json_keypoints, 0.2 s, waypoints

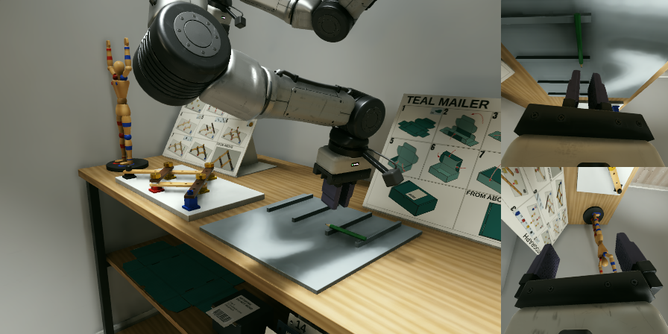R 493 236 396, 14 34 -93, -85 53 6, 94. L 3 -38 87, 20 11 -97, -45 89 1, 17. Camera -702 146 336, 97 -3 -25, -3 -100 -1
{"right": {"points": [476.1, 195.0, 507.4, 541.7, 206.2, 392.4, 445.2, 266.5, 399.8]}, "left": {"points": [-21.2, -51.1, 203.4, -5.5, -21.5, 86.7, 11.2, -54.5, 86.4]}}

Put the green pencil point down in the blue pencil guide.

{"right": {"points": [476.7, 196.6, 507.9, 541.8, 206.9, 392.6, 445.7, 267.7, 400.0]}, "left": {"points": [-49.6, -93.2, 192.9, -37.6, -60.5, 76.6, -14.9, -89.7, 76.6]}}
